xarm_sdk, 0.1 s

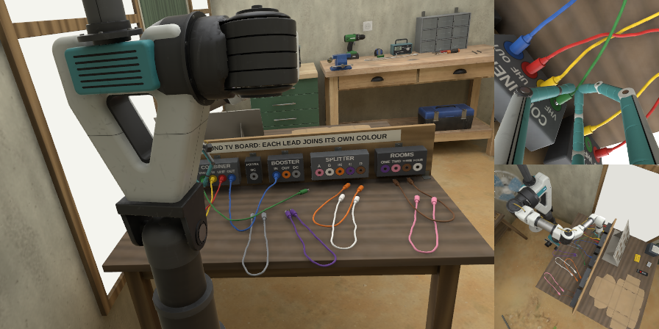R 549 191 59, 13 2 -99, -60 80 -7, 3, tips 0 -9 199, 7 6 198, -1 5 198. Base. Camera -497 -338 616, 87 29 -40, 27 -96 -11
arm.set_servo_cartesian([549.3, 190.9, 59.0, -176.2, 6.7, -142.5])
arm.set_gripper_position(14)
arm.move_thumb(0.0, -9.2, 198.9)
arm.move_index(6.7, 6.0, 198.1)
arm.move_middle(-1.1, 5.3, 197.5)
base.move(0.0, 0.0, 0.0)

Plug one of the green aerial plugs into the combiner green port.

arm.set_servo_cartesian([550.6, 191.5, 61.1, -176.2, 6.7, -142.3])
arm.set_gripper_position(30)
arm.move_thumb(0.0, 6.1, 193.7)
arm.move_index(-8.0, -4.8, 191.3)
arm.move_middle(11.3, -6.3, 190.6)
base.move(0.1, 0.2, 0.0)
